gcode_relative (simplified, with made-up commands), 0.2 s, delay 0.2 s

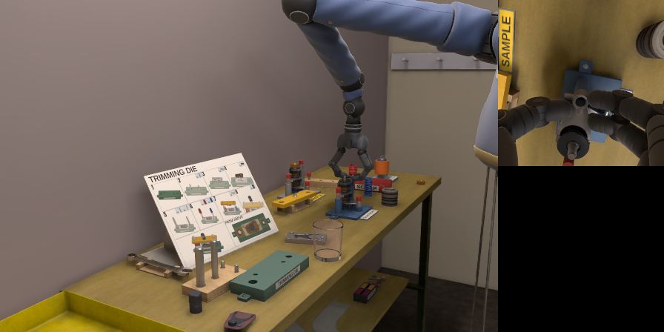R 420 -581 107, 2 -2 -100, -90 44 -3, 17, tips 0 -22 159, 15 16 160, -15 19 160. Base. Camera 791 1245 573, 0 -98 -22, -100 1 -3

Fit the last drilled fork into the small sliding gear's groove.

G91 G1 X2.3 Y3.0 Z-0.6 A0.6 B-0.8 C0.0 S2.5
